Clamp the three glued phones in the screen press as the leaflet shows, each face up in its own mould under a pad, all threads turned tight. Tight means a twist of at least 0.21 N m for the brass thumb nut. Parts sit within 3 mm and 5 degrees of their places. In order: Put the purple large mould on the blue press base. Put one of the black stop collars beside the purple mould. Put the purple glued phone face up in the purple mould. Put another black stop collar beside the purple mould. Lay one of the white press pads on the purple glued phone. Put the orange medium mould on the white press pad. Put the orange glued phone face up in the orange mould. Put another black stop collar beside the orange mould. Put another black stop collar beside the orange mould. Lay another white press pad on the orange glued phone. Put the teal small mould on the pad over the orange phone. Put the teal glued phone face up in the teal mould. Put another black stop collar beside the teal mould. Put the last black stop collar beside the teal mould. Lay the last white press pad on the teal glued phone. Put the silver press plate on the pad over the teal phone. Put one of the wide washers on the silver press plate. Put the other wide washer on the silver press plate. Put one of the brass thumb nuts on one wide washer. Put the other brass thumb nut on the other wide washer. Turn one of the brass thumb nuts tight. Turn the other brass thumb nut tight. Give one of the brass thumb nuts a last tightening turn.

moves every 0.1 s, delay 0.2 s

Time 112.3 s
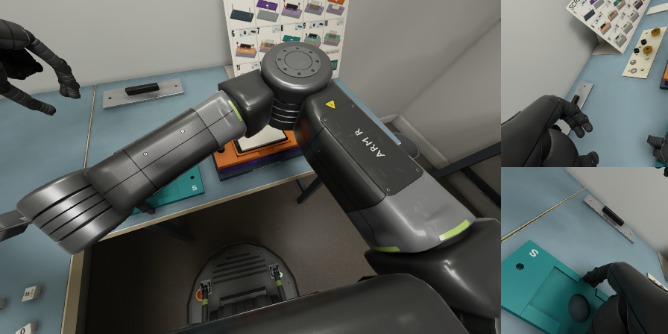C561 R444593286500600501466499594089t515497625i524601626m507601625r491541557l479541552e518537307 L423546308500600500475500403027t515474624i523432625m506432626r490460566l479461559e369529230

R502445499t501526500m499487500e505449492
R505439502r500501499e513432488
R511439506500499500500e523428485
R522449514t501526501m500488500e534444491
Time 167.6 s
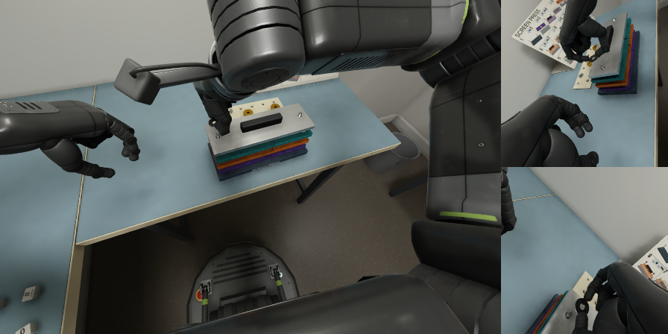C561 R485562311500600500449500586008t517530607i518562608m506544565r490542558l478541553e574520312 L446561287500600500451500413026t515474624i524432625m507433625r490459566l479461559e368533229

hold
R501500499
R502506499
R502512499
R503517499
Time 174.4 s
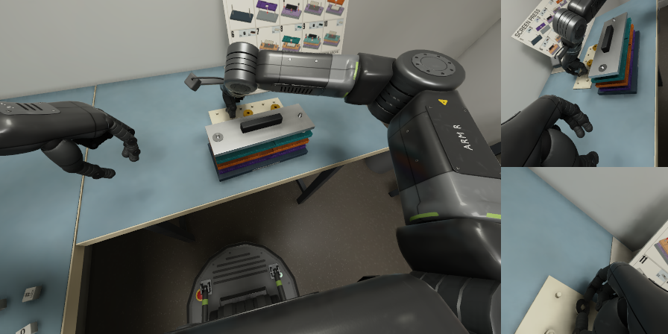C561 R487594357500600500472500596009t517530607i518563609m506544566r490541558l479540553e572541316 L446561287500600500451500413026t515474624i524432625m507433625r490459566l479461559e368533229

R509450495500484500500 L511477508
R521454489500481500500 L524474519
R534466481500480500500 L537482530
R544478476500481500500 L545495537e528481557
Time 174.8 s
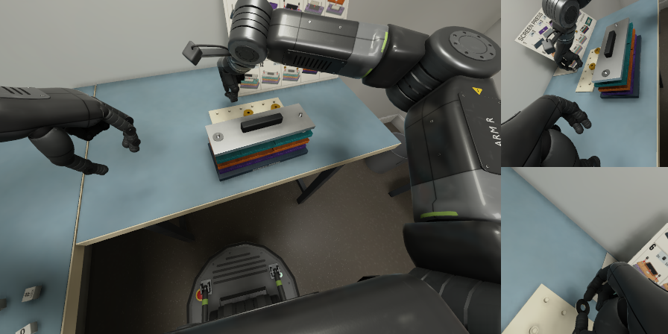C561 R489577356500600500458500591009t517530607i518563609m506545565r490542558l478541553e575533315 L448555288500600500451500413040t514480624i524426625m507425625r490459566l479461559e369531232

R549484472500481500500 L547507540e532486555
R551486470500481500500 L548512541
R551486470500482500500 L548512540
R550488470499482500500 L548513539
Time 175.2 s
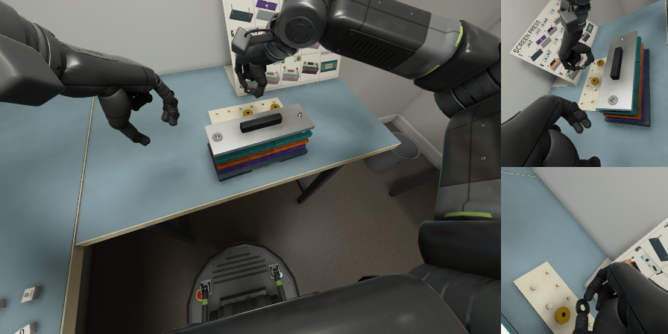C561 R504569347500600500437500578009t517530607i518563609m506545565r490542558l478541553e593532308 L464554302500600499451499413041t515481624i524425625m507425625r490459566l479461559e378524252

R550488470499482500500 L548512540
R549488471499482500500 L548512540
R542489475499485500500 L546513541e545502535
R532491481499488500500 L543515543e545504531
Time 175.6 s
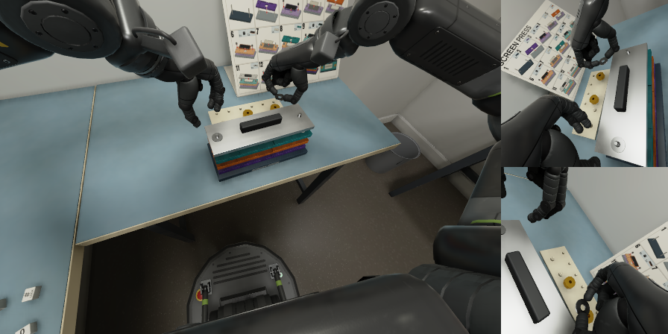C561 R523565336500600501421499561009t517530607i518563609m506545565r490542558l478541553e611535295 L482559318499600499451499413041t515481624i524425625m507425625r490459566l479461559e393523271

R519495488499493499500 L537520545
R508497494 L528526548
L518533549
R499499499500500500500 L509537548
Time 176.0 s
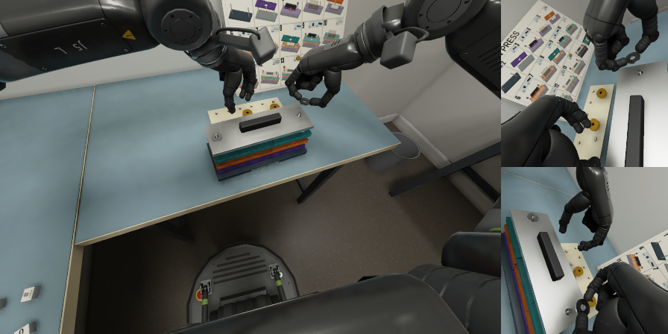C561 R534562330500600500413500549009t517530607i518563609m506545565r490542558l478541553e621537285 L497565334499600499451499413041t515481624i524425625m507425625r490459566l479461559e410524283

L504536538
L501532524
R499498498 L500522510
hold
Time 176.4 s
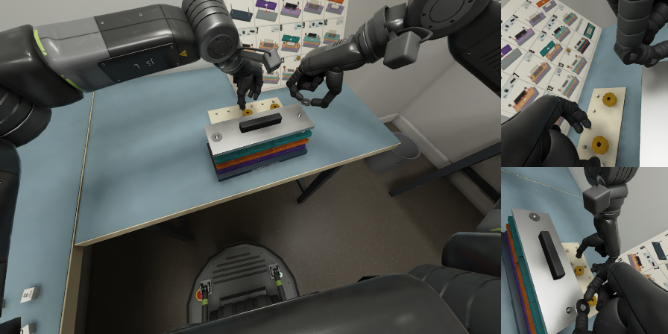C561 R534562330500600500413500549009t517530607i518563609m506545565r490542558l478541553e621537284 L502580351499600499451499413041t515481624i524425625m507425625r490459566l479461559e421534290

L498502500
hold
hold
hold
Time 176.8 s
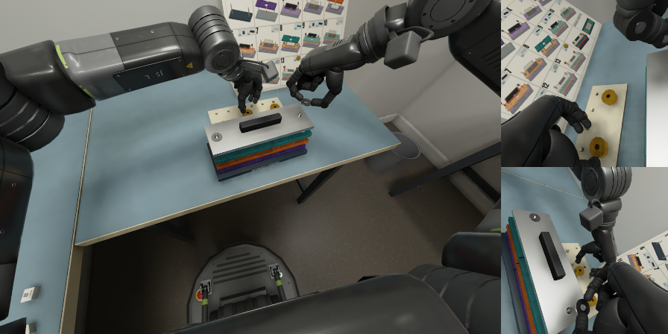C561 R534562330500600500413500549009t517530607i518563609m506545565r490542558l478541553e621537284 L501583352500600500451500413041t515481624i524425625m507425625r490459566l479461559e421536290

hold
R498499499
L498499498
hold
L498499499
hold
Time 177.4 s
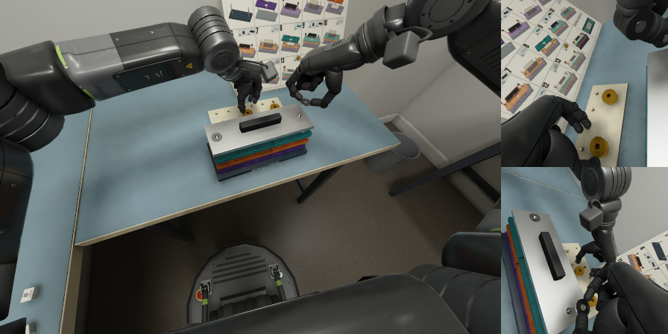C561 R534562330500600500413500549009t517530607i518563609m506545565r490542558l478541553e621537285 L501583352500600500451500413041t515481624i524425625m507425625r490459566l479461559e421536290

L499498499
L499499499
L499505498
L500512498
L500512498
hold
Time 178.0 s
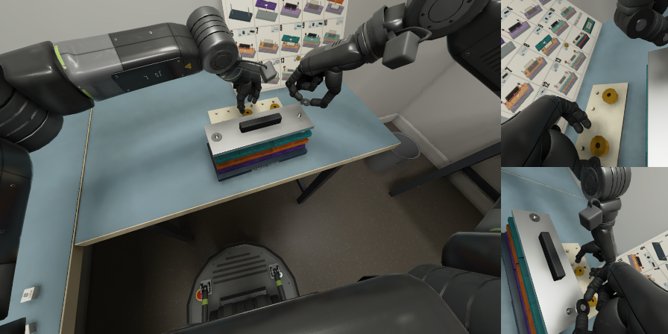C561 R534562330500600500413500549009t517530607i518563609m506545565r490542558l478541553e621537285 L501583352500600500451500413041t515481624i524425625m507425625r490459566l479461559e421536290

hold
hold
R498505498e500498499 L499505499
R498512498 L499512499t500496500i500503500m500502500
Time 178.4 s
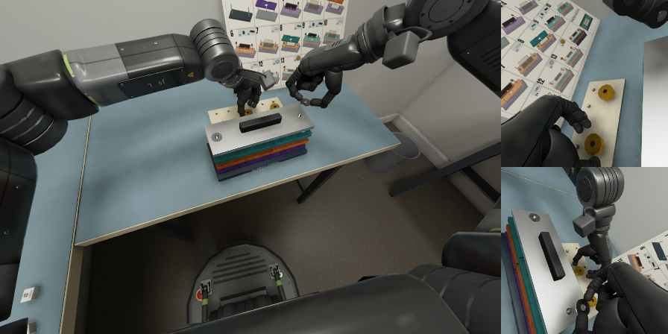C561 R534562330500600500413500549009t517530607i518563609m506545565r490542558l478541553e621537285 L501587352500600500451500413041t515481624i524425625m507425625r490459566l479461559e421538290

R497517498 L499513499t500494500i500505500m500504500
R498517499 L500509499m500504500
R498512499 Lt500495500i500505500m500504500
R499507499 Lt500496500i500505500m500504500
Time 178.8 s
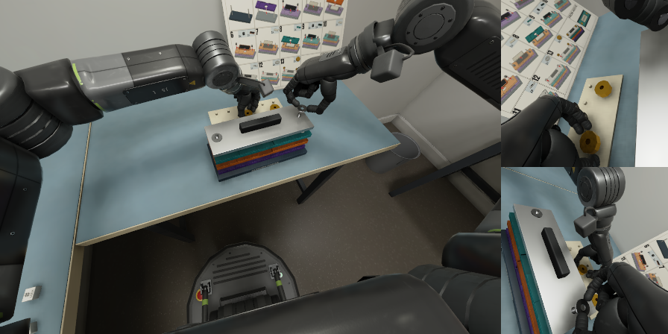C561 R533567330500600500413500549009t517530607i518563609m506545565r490542558l478541553e621538284 L501591352500600500451500413033t515477624i524429625m507427625r490459566l479461559e421540290

R499504498 Lt500499500i500505500m500504500
R499503499 Lt500501500i499500500m500504500
L499499499m500504500
Li500499500m500505500
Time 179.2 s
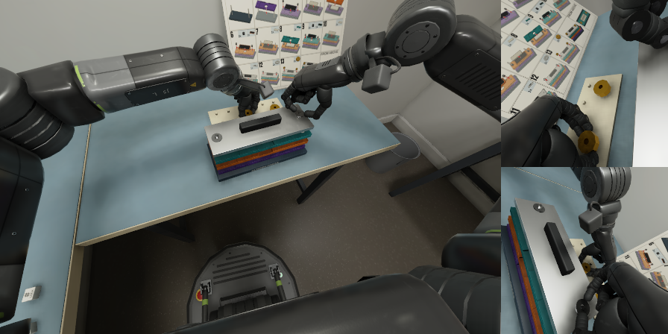C561 R533570330500600500413500549009t517530607i518563609m506545565r490542558l478541553e622539284 L501591352500600500451500413027t514475625i524433626m507432625r490459566l479461559e421541290

Lt501494499i500503499m500501499
Lt501489498i500506499m500503499r500500497l500500498
hold
Lt501490498m499504499r500500497l501500497
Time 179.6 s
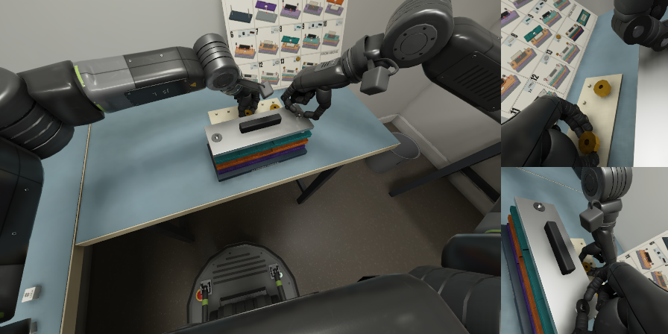C561 R533571330500600500413500549009t517530607i518563609m506545565r490542558l478541553e622539284 L501592352500600500451500413026t515475624i523433625m507434625r490459566l479461559e421540290

Lt501488497i499506498m499505498r500500497
R500500499 L499496499t502487496i499508498l501500498
R500501499 L499492499t502486496i499509498m500506498r500500497l500500498
R500502498t500501499i501496498 L499484499500499500500l500500498
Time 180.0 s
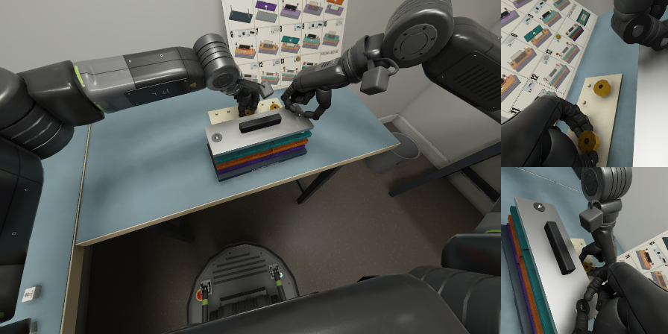C561 R533571330500600500413500549009t517530607i518563609m506545565r490542558l478541553e622539284 L501592352500600500451500413024t514473624i524434625m506435625r490459562l480461556e421541290

R499502498t500499500i500499500 L500474499500497500500r500500497l500500498
Ri500501500 L499462498500492500500
R499500499t500498500i500502500 L499451496500486500500t502485496i498510497m500506497r500499497l500499498
R499497499t500497500i500504500 L495449488501481500500t502483495i498511497m500507497
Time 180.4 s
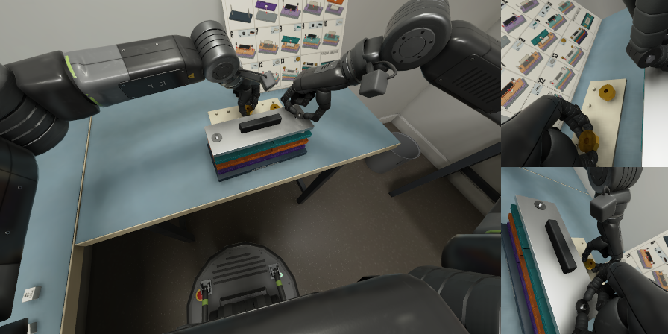C561 R533572330500600500413500549009t517529607i518562609m506545565r490542558l478541553e622539283 L501585352500600500453500412023t514472624i524434626m506435625r490460559l479461554e421538290

R499492499t499497500i499504500 L491456477501479500500t502481495i498512497m500508497
R497485505t500495500i499507499m500499503r500500502l500500502 L484466464500478500500r499499499l500499499
R494480515t500497500i499505499m500499506 L480475453500478500500
R491481527i500503499m500499507r500499506l501497503 L477481447500478500500r500499499l500499499
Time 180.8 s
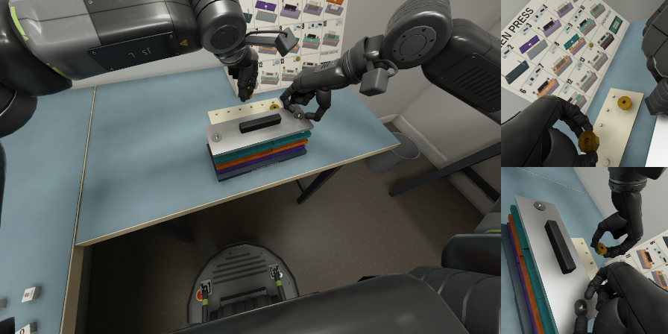C561 R533571330500600500413500549015t517526607i517567609m506545565r490542558l478541553e622539284 L499569347500600501475501403023t514472624i524434626m506436625r490459557l479460552e421527289

R489486536m500500506l501498503 L477484444499479500500
R491496533r500499505l501499503 L477484444499479500500
R494505521m500500502r500500502e490499511 L478484444499479501500
R498509507r500500502l500500502 L480486451499481501500
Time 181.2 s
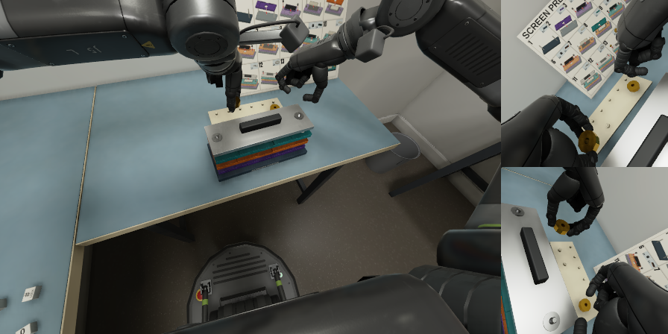C561 R530565341500600500413500549019t517523607i517571608m506543573r490541563l479538556e617537290 L491561328501600501503501400022t514472624i524434626m506435625r490458556l478458551e415518284

R499505500 L485489461499486501500
L490493476499491500500
Rl500500501 L495496488
hold
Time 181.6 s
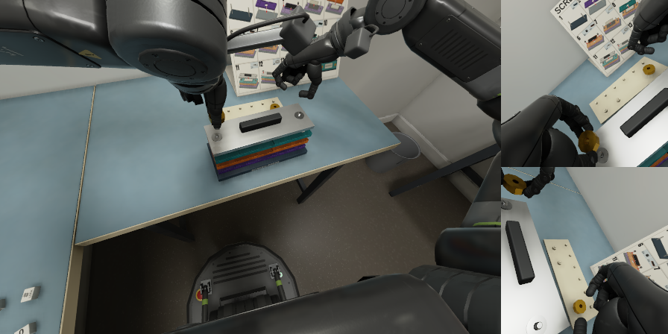C561 R529567344500600500413500549019t517523607i517571608m506543574r490541566l478539559e614537293 L485556311500600501525501403022t514472624i524434626m506435625r490458556l478458551e412510279

L499499499
hold
hold
Rt501499504i500503506m500500505
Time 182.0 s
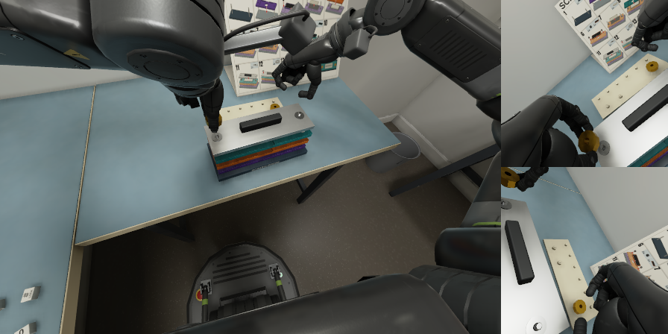C561 R529567344500600500413500549019t517523607i517571608m506543574r490541566l478539559e614537293 L484556310500600500527500404022t514472624i524434626m506435625r490458556l478458551e412509278

Rt501489513i500514515m499501521 Lt504481494i498512496r499499500
Rt502478517i503527517m498522542
Rt498470512i505528509m500555544
Rt499476504i506519501m501554528
Rt497487499i504508499m502539509
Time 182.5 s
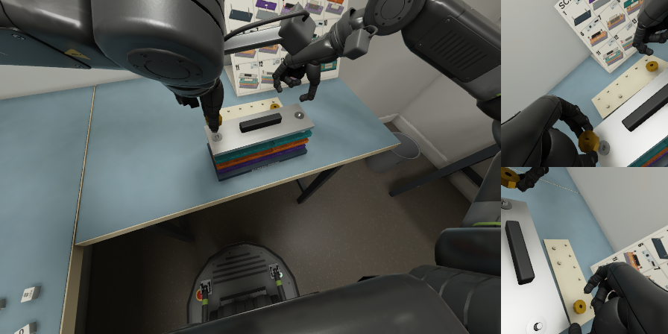C561 R529567344500600500413500549038t518513619i517586623m505546597r490541566l478539559e614537293 L484556310500600500527500404022t514472624i523434626m506436625r490457556l478458551e412509278

Rt498494498m501518500
Ri501501500
Rt499503501i501497501m500500499
R499494500500501500500t500511501i500491501m500492500 L499504499
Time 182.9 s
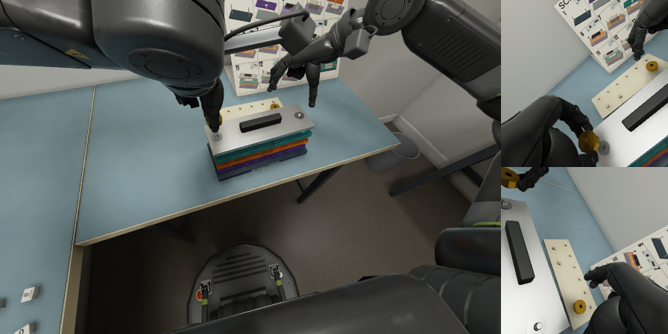C561 R529567344500600500413500549096t516489623i523606624m506602626r490541566l478539559e614537293 L484556310500600500527500404022t515472624i523434626m506436625r490457556l478458551e412510278

R498489502500502500500t500517501i500489501m500488500 L499510498
R494488514500505500500t500513500i500488500m500488500 L499516498
R489493527500508500500t500511500i500489500m500488500 L499518498
R486506536500511500500t500511500i500489500m500488500 L500515499e501505503
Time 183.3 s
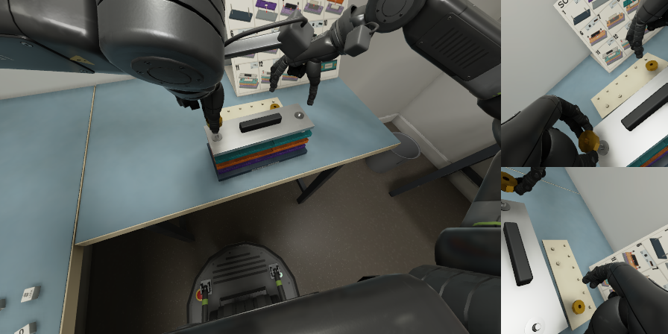C561 R529566345500600500413500550084t515499625i523597626m506598625r490541566l478539559e614536293 L484558310500600500527500404022t515472624i523434626m506436625r490457556l478458551e412510279

R486520536500512500500t500513500i500489500m500488500 L500511500
R490534525500511499500t500505500i500489500m500489500e488508511 L500506499t502481494m500506498
R495541513501510500500t500503500i500495500m500495500e496510504 L499503498
R499537503501508500500t500502500i500495500m500496500
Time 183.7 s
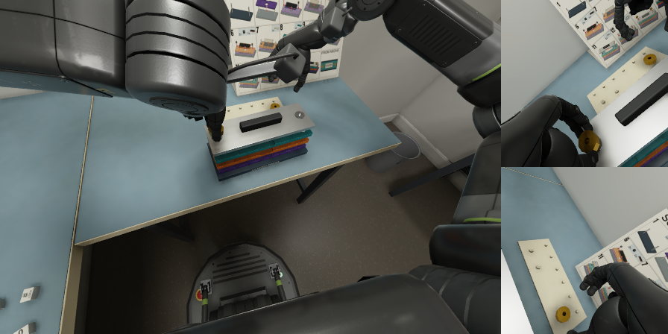C561 R525567356500600499420500560055t515513624i523583626m506582625r490541566l478539559e607536299 L485564309500600500527500404022t515472624i523434626m506436625r490457556l478458551e412512279

R500528499501506500500t500503500 L500501498
R500515499501504500500t500501500i500498500
Rt500506499i500496499m500496499r500500498l501501498
R499500499t500501500i501500500m501500500r500499500l501501500
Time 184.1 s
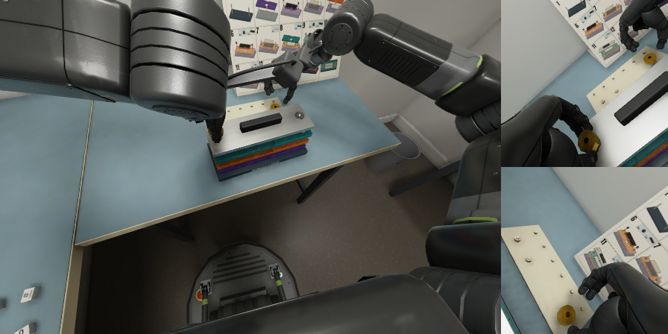C561 R524581360500600499427500569044t515517624i523575626m506576625r490541566l478539559e606540300 L484565310500600500527500404022t514472624i523433626m506435625r490457556l478458551e412513280

Rm500501500
Ri500502500r500500501l500500501
R500500499 L500498498
R499507499 L499491498
R499514498 L499483499
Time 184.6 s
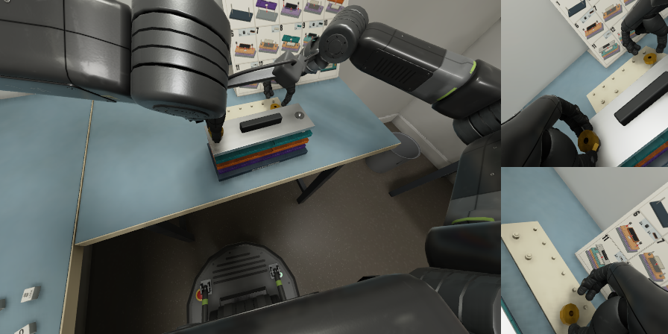C561 R524583360500600500429500570041t515519624i524575626m506575625r490540566l479539559e607541300 L484565310500600500527500404022t514472624i523433625m506435625r490457556l478458551e412513280

R499518498 L499475499t503483495i498514496m500509497
R500515497t500504500i500497500m500496500 L499472499
R500511498t500505500i500496500m500495500 L499482498t502486496i500508498m500507497
R499508499t500505500i500496500 Li501502500m500504499
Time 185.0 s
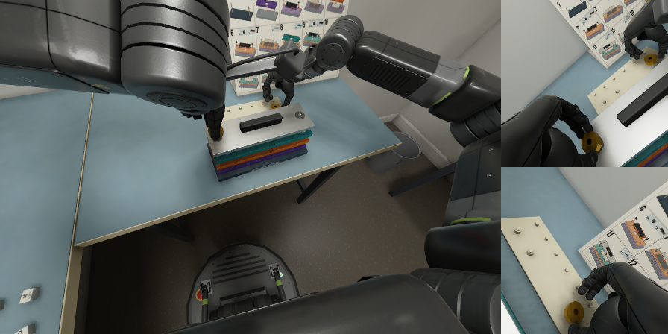C561 R523587359500600500428500570042t515519624i524575625m506575625r490540566l479539559e607542299 L484561309500600500527500404014t515466623i523438624m506437625r490457556l478458551e412511278

Rt500505500i500496500m500495500 Lt498514505i502492503m500495503r500501502l500501502
Rt500504500i500496500m500495500 Lt498509504i501498502m500499503r500503510l501503509
Rt500504500i500496500m500495500 Lt499505504m500501503
Rt500499500i500496500m500495500 Li500503500r500501507
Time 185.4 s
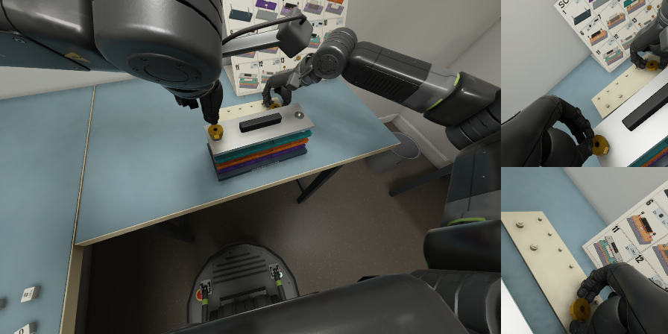C561 R523591360500600500428500570031t515524624i524570625m506570625r490540566l479539559e607544300 L484557310500600500527500404000t516457621i523444623m506443623r490457556l478459551e412509278

Ri500496500m500501500 Lt500496500i500504500m500505500
Rt500506499i500499500m500498499 Lt500496500i500502501
R499496499t501516496i499497499m500496498r500500498l500500498 L499499499500496500500t500507500i500494501m500492500e503495499
R499492499t502521494i499494498m500492497r500500497l501500497 L500499499500488500500t500514500i500487500m500485500e512484497
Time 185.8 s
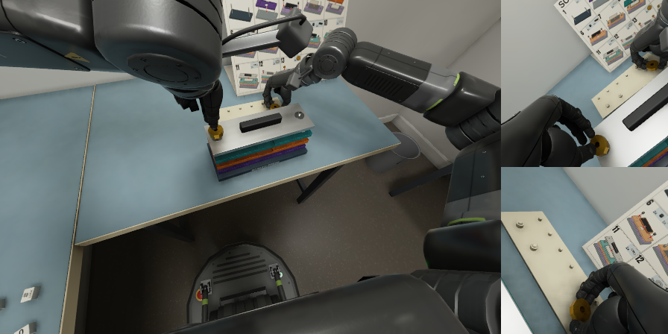C561 R523591360500600500428500570027t515524625i524566625m506566626r490540566l479539559e607544300 L484557310500600500527500404003t515462625i524443625m506445626r490460566l479461560e412509278

R499485499500499500500t501514496i499494498m500493497 L500499499500482500500t500519500i499487500m500485500e517477495
R499477499500497500500t501513497i499493498m500492497r500500497l501501497 L500499498500480500500t500515500i500486500m500486500e521475494
R500470499500491500500r500500497 L499500498500480500500e521479495
R499465499500485500500t501515496i499493498m500491497l500500498 L499499499501480500500e521482496
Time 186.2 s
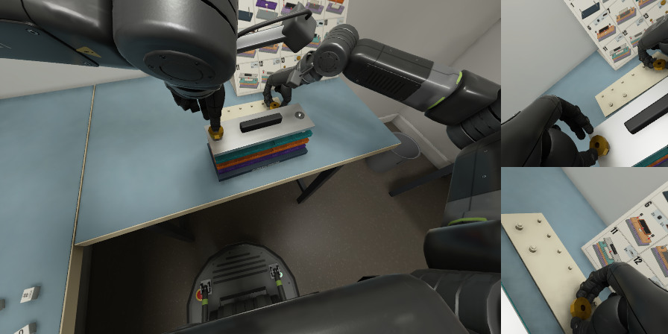C561 R523589359500600500428500570024t515528624i524567625m506567625r490540563l479539557e607543300 L484557310500600500538500408025t515473625i524433626m506433625r490460566l479461560e415504277

R500464498500481500500t501518495i499492498m499490497r500500497l500500498 L499500499500479500500e522483496
R500465495500479500500t501520494i499491497m499489496l500500498 L500499499500480500500
R502468491500479500500i499491498r500501497l500501498 L500499499500480500500e521490499
R503471485500478500500t501519494l500501498 L500499498500480500500e521491499
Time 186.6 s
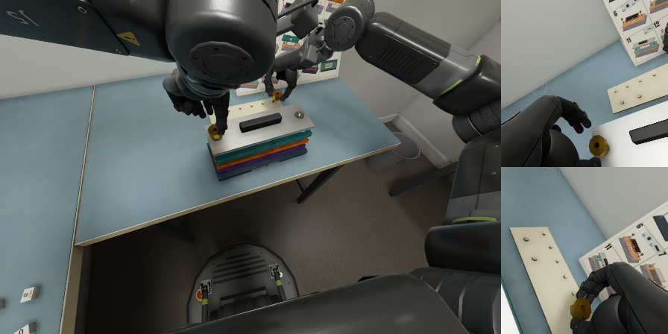C561 R523578359500600500418500557024t515528624i524566625m506566625r490540560l479540554e606540300 L484557310500600500561500421042t515482625i524425626m506425626r490460566l479461560e423497275

R505477479500479500500r500501498 L500500498500480501500e522487495
R507480473500479500500 L500499498500480500500
R509484469500479500500 L500502499501485500500
R509485468500479500500r500501499l500501499 L499507499500491500500e508501503
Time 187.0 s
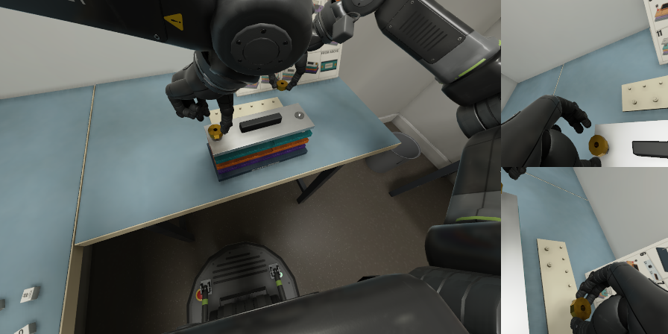C561 R525567355500600500406500533023t515528624i524566625m506566625r490541557l478541552e605538300 L484557309500600500580500439042t515482625i524424626m506425626r490460566l479461560e430493274

R509486467500479499500 L499513499e505503504
R509486467500479499500 L499515499t500498500i500502500m500501500
R510487467500479499500r499502499 L499514499t500493500i500506500m500506500
R509487467500479500500 L499511499i500506500
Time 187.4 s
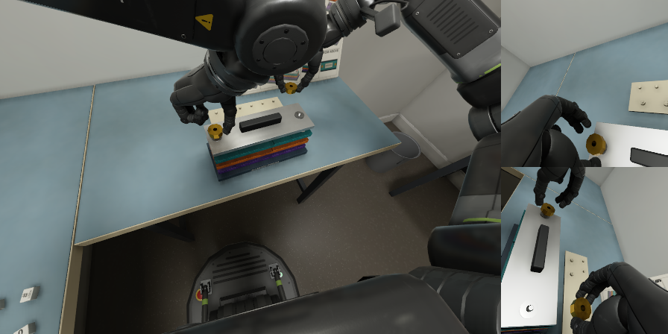C561 R529561342500600500400500503023t515528624i524566625m506566625r490542556l478542551e609538297 L484561310500600500588500452042t515482625i524425626m506425626r490460566l479461560e435492275

R508488471499482500500 L499508499i500507500m500506500
R506490478499487500500e504498496 Lt500495500i500507500m500506500
R503494487499492500500e502497498 Lt500496500i500507500m500506500
Lt500495500i500501500m500506500
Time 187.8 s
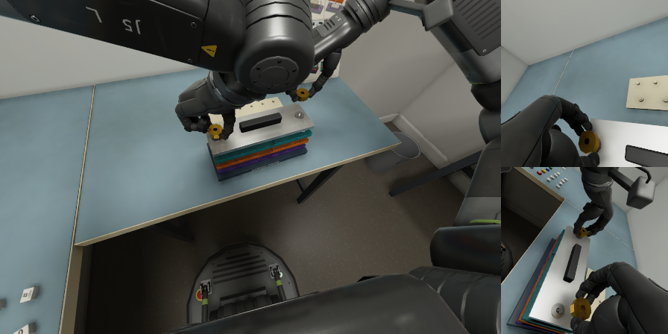C561 R532557332500600501402500479023t515528624i524566625m506566625r490543555l478542551e611538296 L484565310500600500587500451030t515475625i524431626m506431626r490460566l479461560e435494276

Lt500495499i499505499m500502499
Lt501488496i499508497m500505497r500500498l500499498
Lt501482494i498512496m499508496r500500497l501500497
Lt501486496i499509497m500507497l501500497
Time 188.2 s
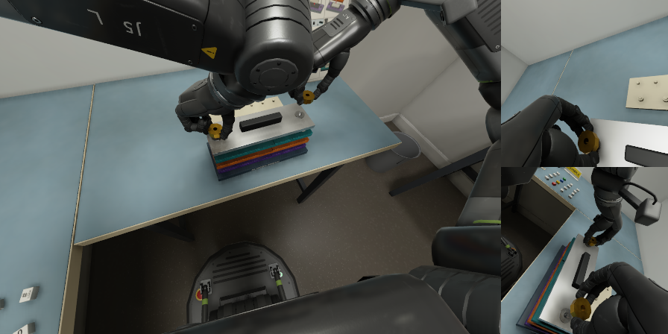C561 R533556329500600500404500472023t515528624i524566625m506566625r490543555l478542550e612537295 L484565310500600500587500451025t515474625i524433626m506434626r490460566l479461560e435494276

Lm500506498r500500497l501499497
Li499509498r500500497l501500497
Lt501486497l500500498
R499502499 Lr500499497l500500498
R499509499
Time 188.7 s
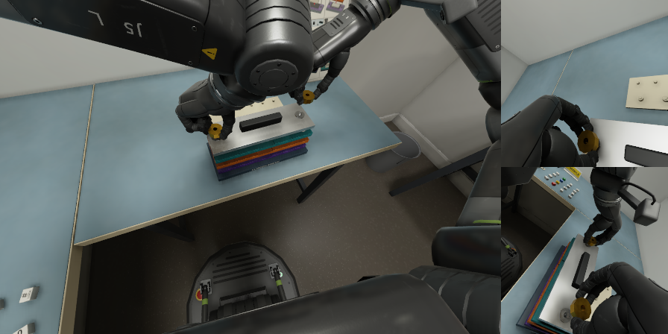C561 R533556329500600500404500473023t515528624i524566625m506566625r490543555l478542550e611537295 L484565309500600500587500451023t515473624i524434626m506435625r490460562l479460555e435494276

R500515499 Lt502486496r500499497l500499498
R500517499
R500514499
R500509499 Li498510497r500499498l500499499
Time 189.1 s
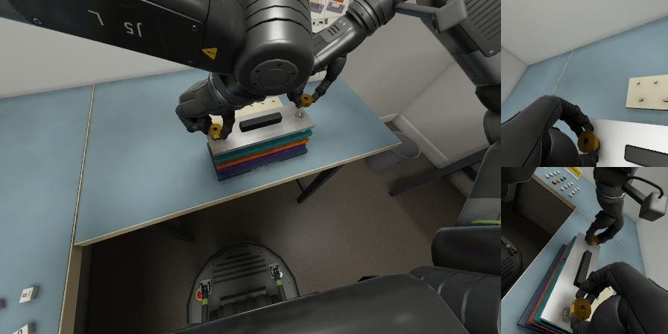C561 R533559329500600500404500473023t515528624i524566625m506566625r490543555l478542550e612538295 L484565310500600500587500451023t515473624i524434626m506435625r490459559l479460553e435494276

R499505499
R499503499
hold
hold
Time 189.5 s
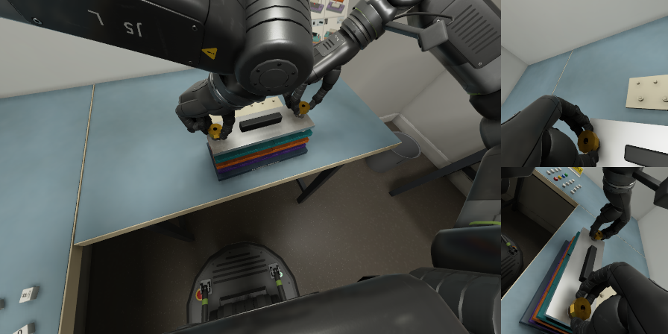C561 R533564329500600500404500473023t515528624i524566625m506566625r490543555l478542550e613540294 L484565309500600500587500451023t515473624i524434626m506435625r490458556l478459552e435494276

R500499498
Lt502485496r500499499l500499499
Lm499507497
R499499498500505499500 L500499498500505500500t502484495i499510497
R499499499500523499500 L500499498500521500500t502483495
R499499499501542499500e520493477 L499499498500539499500i499511497
